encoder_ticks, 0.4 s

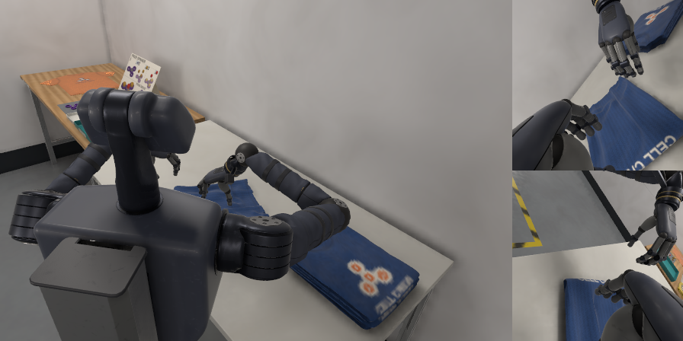R joints 66 32 -65 102 79 -68 -20, 509 -22 168, 8 -1 -100, 16 99 0, 82, tips 15 -2 125, 21 93 128, 4 96 125, -12 95 121, -27 96 107. L joints 49 36 -29 87 83 -80 -42, 593 184 190, 10 -16 -98, -34 92 -18, 50, tips 15 -14 124, 21 -80 125, 4 -80 125, -12 -81 122, -28 -82 109. Torso joints 701. Base. Camera -422 -260 876, 85 10 -52, 14 -99 5
2797,2414,1306,3208,2951,1274,1824,82,15,-2,125,21,93,128,4,96,125,-12,95,121,-27,96,107,2604,2463,1722,3039,2995,1138,1566,50,15,-14,124,21,-80,125,4,-80,125,-12,-81,122,-28,-82,109,701,0,0,2048

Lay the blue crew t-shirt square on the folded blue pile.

2836,2279,1272,3078,2987,1225,1682,74,15,2,125,21,93,126,4,91,125,-12,88,121,-28,90,109,2643,2415,1698,2929,2950,1168,1539,49,15,-15,124,21,-80,125,4,-80,125,-12,-80,122,-28,-82,109,701,0,0,2048
